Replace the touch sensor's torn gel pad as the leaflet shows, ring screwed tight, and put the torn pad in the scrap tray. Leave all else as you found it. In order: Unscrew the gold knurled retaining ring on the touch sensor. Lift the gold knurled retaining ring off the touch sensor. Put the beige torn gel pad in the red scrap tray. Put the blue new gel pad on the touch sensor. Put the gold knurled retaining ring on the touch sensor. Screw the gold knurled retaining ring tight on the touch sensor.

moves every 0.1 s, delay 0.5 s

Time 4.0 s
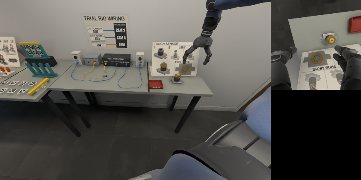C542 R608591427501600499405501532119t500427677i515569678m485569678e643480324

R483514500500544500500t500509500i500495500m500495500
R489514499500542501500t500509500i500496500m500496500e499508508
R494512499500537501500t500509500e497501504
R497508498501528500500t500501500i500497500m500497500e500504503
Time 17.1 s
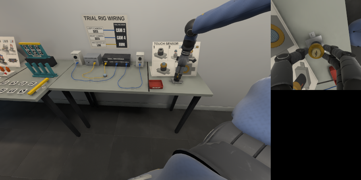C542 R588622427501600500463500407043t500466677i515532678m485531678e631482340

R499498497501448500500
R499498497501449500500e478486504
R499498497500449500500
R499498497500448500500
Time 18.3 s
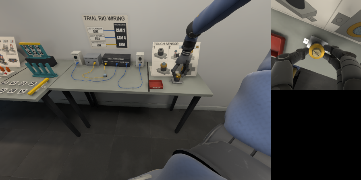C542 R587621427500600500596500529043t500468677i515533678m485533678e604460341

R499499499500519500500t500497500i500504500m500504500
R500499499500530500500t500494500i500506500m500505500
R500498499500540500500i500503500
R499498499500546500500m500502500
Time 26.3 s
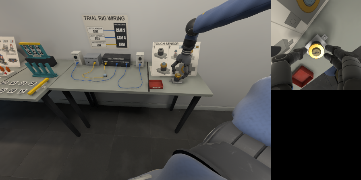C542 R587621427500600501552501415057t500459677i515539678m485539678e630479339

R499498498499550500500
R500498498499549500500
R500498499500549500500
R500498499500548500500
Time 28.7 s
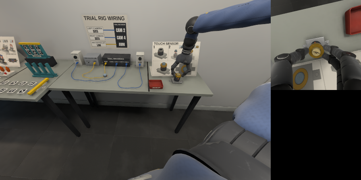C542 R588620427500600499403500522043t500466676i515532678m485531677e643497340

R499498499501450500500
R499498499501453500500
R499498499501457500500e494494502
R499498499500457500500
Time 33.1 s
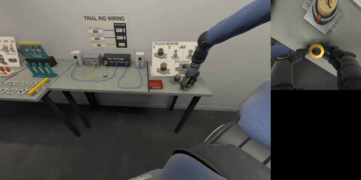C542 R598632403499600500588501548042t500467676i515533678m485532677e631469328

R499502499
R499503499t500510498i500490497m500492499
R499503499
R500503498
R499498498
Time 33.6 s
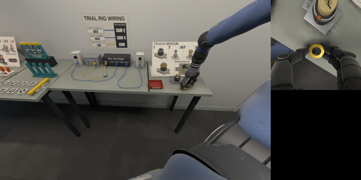C542 R598632403499600500588500548042t500467676i515533678m485532677e631470327

hold
hold
hold
hold
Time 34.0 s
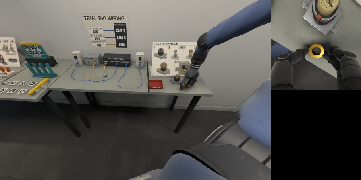C542 R598634403500600500588500548043t500467676i515532678m485532677e632470328

hold
R499499499500499500500t500508498i500494499m500496499
Rt500502500i500498500m500499500
R500498499t500499500i500501500m500501500
R500497499500501500500t500498500i500502500m500502500
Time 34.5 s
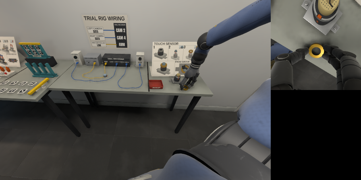C542 R598634403500600500588500548043t500466677i515532677m485531678e631470328

R500494499t500497500i500503500m500504500
R499488499500502500500t500496500i500504500m500505500
R499476498500508500500t500496500
R499465500500513500500i500503500m500503500
R496454506500517500500
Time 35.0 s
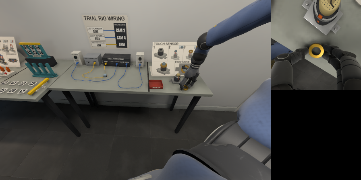C542 R598634403500600500587500549045t500465677i515533678m485532678e631470329

R493450514500519500500t500505499i500496500m500496500
R487461527500521500500
R482478537499522500500t500505500m500495500
R481493540499523500500t500504500i500496500m500495500
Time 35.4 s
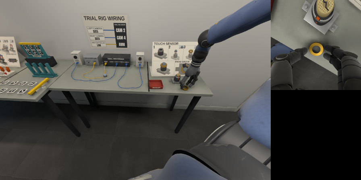C542 R598629403500600500590500543053t500461677i515536678m485537678e631468325

R483502536500522500500t500502500i500498500m500498500
R487508525500521500500t500502500i500498500m500498500
R492513515501520500500t500503500m500498500
R496515507501518500500t500507498i500496499m500495499
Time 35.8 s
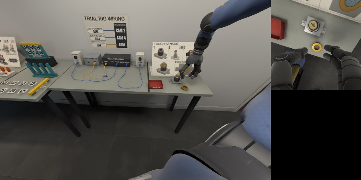C542 R595610410499600501599500516049t500464676i515535678m485535678e629462321

R498514501501515500500t500501500i500499500m500499500
R499510499501509500500t500498501i500500501m500501501
R499505498i500501501m500502501
R499501498
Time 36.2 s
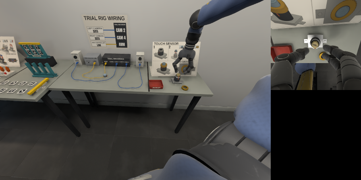C542 R588610425500600499598500483042t500467676i515532678m485531678e623467333

hold
hold
hold
hold
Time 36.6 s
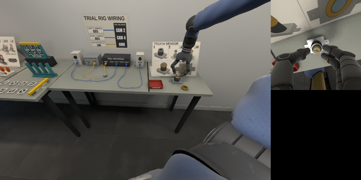C542 R587617428500600500592500461037t500470676i515530678m485529678e625472338

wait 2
Rt500509500i500492500m500491500
Rt500513500i500488500m500488500
Rt500513500i500488500m500487500
Rt500506500i500488500m500493500
Rt500502499i500499499m500498499
Rt500505498i500498498m500497498
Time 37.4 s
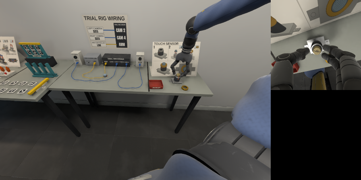C542 R587618427500600501592500461040t500468677i515531678m485530678e625473338

Rt500508497i500497498m500495498
hold
Ri500496499
Rm500494498
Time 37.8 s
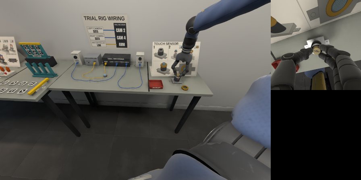C542 R587617427500600501592500461018t500479678i515520679m485520679e625473338

Ri500495499
hold
Ri500495498
R499496499
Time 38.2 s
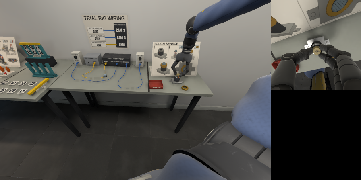C542 R587618427500600501592500461017t500480677i515520678m485520678e625473338

R499492499
R495487497500499500500t500507497
R488483495500496500500m500494498
R476483492500494500500
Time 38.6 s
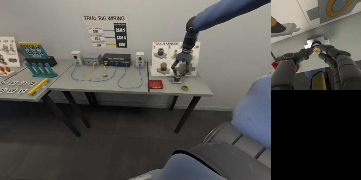C542 R587618427500600501592500461017t500480677i515520678m485520678e625473338

R463487489500493500500
R453494485500492500500t500508497i500494498m500493498e486497509
R446497483500491500500e493507514
R444499482500491500500e491508516
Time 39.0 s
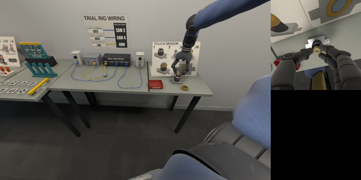C542 R586614427500600501593500463017t500480677i515520678m485520678e625471337

R444499482500491501500e492512519
R448503483500491501500e491513521
R456511486500492501500e486510521
R469518490500492501500e484509520
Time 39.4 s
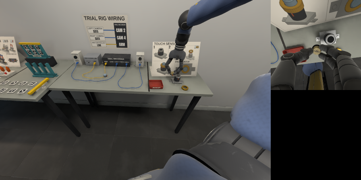C542 R569610422500600501596500474017t500480676i515520678m485520678e619467338

R483521494499493501500e491511516
R493519497500495501500e497512512
R498513498500497501500
R500505498500498501500
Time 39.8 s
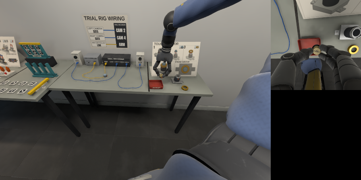C542 R545612416500600501599500487017t500480676i515520678m485519678e615470345

R500501498
hold
hold
hold
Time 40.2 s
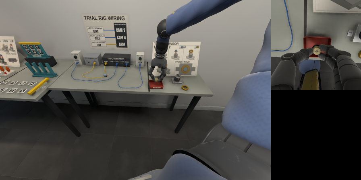C542 R539620414500600500600500495017t500480676i515520678m485519678e609473351

hold
hold
R501498499
hold
R500499499
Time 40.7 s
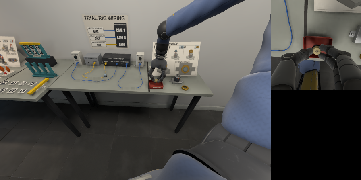C542 R539622413499600500600501497017t500480676i515520678m485519678e609474352

hold
hold
R499504499
R500510498
R500514498
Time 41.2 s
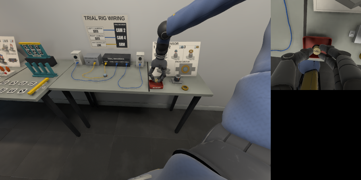C542 R539622414499600500600501497017t500480676i515520678m485519678e609474352

R500515498
R500512497
R500506498
R499501498
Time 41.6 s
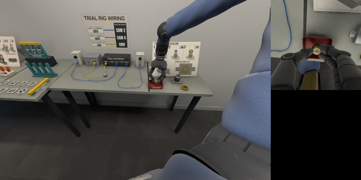C542 R539624414499600500600501497017t500480676i515520678m485519678e609474353

hold
hold
hold
Rt500504499i500497499m500496499
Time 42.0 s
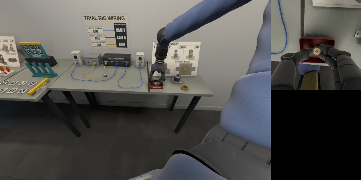C542 R539630413499600500600501497017t500480676i515520678m485519678e608478355

R500498499500499500500t500501500i500499500m500499500
Rt500498500i500502500m500502500
R500497499500501500500t500497500i500503500m500503500
R499492499t500496500i500504500m500504500
R499485499t500495500i500505500m500505500
R500473499i500503500m500503500
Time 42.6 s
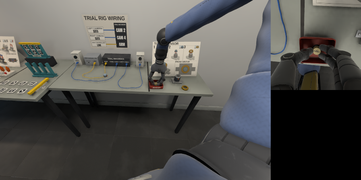C542 R539631413499600500600501497017t500480677i515520678m485520678e608478356

R503462502t500497500i500502500m500503500
R511454511t500492500i500507500m500507500e508486483
R520452520500500499500e517499487
R523461525e516505493
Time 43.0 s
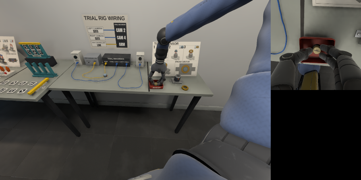C542 R539629413499600500600501497023t500477677i515523678m485522678e609477355

R523473525
R517483519
R509489510
R504494503
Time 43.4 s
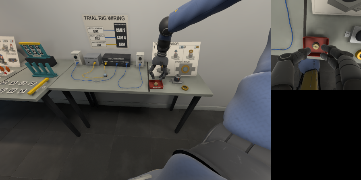C542 R542615416499600501600501497033t500471677i515527678m485527679e612471348

R501497500
hold
hold
hold
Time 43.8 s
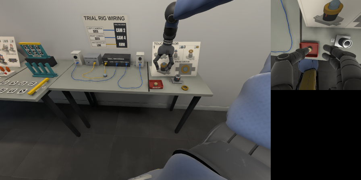C542 R551602426499600500600501497043t500466677i515532678m485532679e615471345

hold
hold
hold
B500500503
B500500513
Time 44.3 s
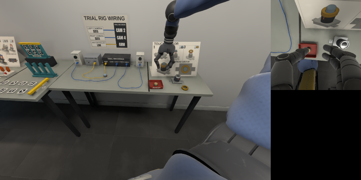C542 R552601427500600500600500497044t500466677i515532678m485532679e615471345

B500500526
B500500539
B500500551
B500500560
R499498498 B500500567
B500500573
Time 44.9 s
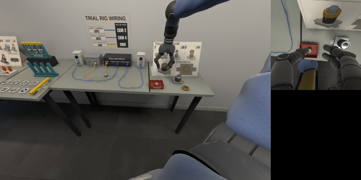C542 R552601427500600500600500497044t500466677i515532678m485532679e615471345

B500500574
B500500573
B500500570
B500500563
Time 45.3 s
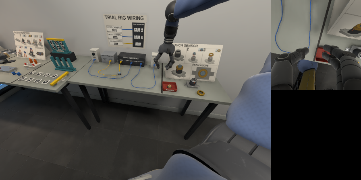C542 R552601427500600500600500497044t500466677i515532678m485532679e615471345

B500500554
B500500543
B500500531
B500500517
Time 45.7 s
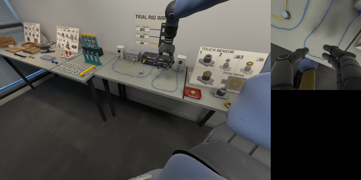C542 R552601427500600500600500497044t500466677i515532678m485532679e615470345

hold
hold
hold
hold
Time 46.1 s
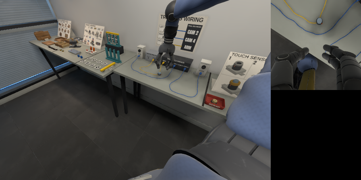C542 R552601427500600500600500497044t500466677i515532678m485532679e615470344

R501501503 B500500500
R503504508500498500500
R508511518500493500500
R512517528501488500500
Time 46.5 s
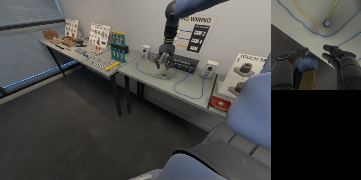C542 R552601427500600500600500497044t500466677i515532678m485532679e615470345

R516523536501484500500
R517525541501482500500
R516524538501482500500
R514521531501481500500
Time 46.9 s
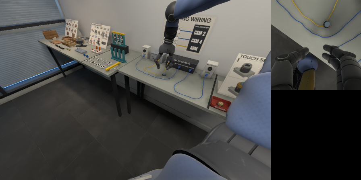C542 R553602429500600500600500498044t500466677i515532678m485532679e614471346

R510517522502482500500
R506515513502485500500
R503510505501491500500
R501506500501496500500
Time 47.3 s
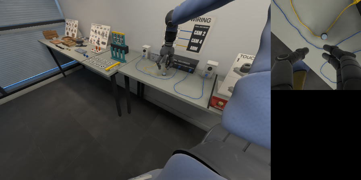C542 R559612444500600499598500520044t500466677i515532678m485532679e607475355

R500502499
hold
hold
hold
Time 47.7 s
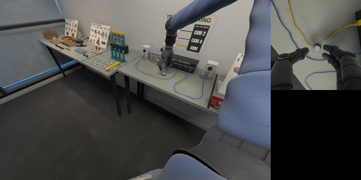C542 R564621454500600500589500545044t500466677i515532678m485532679e601479361

hold
R500501495500498500500t500502499i500499500m500498499
R502504492500497500500t500505499i500497500m500496499
R502509492500497500500t500501500i500499500m500499500e506510504
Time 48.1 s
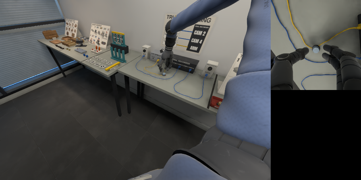C542 R564623455500600500588500548044t500466677i515532678m485532679e600480362

R502513494t500503499i500498499m500497499
R501514496500499500500t500501500i500498500m500499500
R500511498t500502500i500498500m500498500
R499506498t500505499i500497499m500497499
R500503498t500499500i500501500m500501500
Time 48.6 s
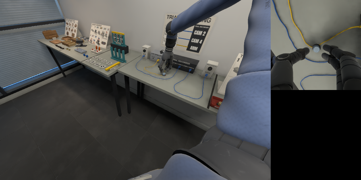C542 R565625453500600500586500551039t500469676i515531678m485530678e601480362

Rt500499501i500500501m500501501
Rm500501501
R499498499t500503500i500497500m500497500
Rt500512500i500489500m500488500
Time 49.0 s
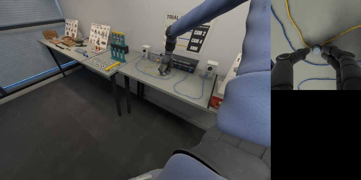C542 R565631452500600500585500552036t500470676i515529678m485528678e603484363

Rt500512500i500487500m500488500
Rt500511500i500488500m500488500
Rt500501499i500500499m500499499
Rt500504497i500499498m500498498
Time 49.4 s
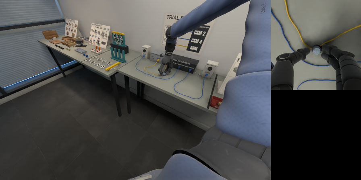C542 R565632452500600500586500552036t500470677i515529678m485529678e603484363

Rt500506496i500498497m500496497
hold
Rt500507498i500495499m500493498
hold
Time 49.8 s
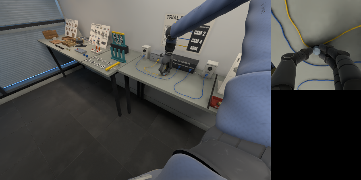C542 R565632452500600500586500552017t500479678i515519679m485520679e603484364

Ri500494499
R500497499
R500492499
R499485498
